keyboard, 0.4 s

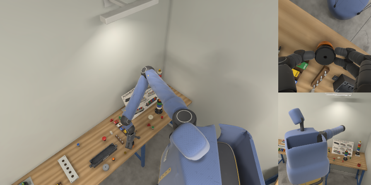R -93 1536 730, -1 100 0, -33 0 -94, 48, tips 0 -36 160, 15 34 161, -15 35 162. Base. Camera 2386, -1 75 66, 100 1 0

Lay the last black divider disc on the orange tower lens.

> f12 x15 thumb 0 -3 1 index 0 1 0 middle 0 1 0
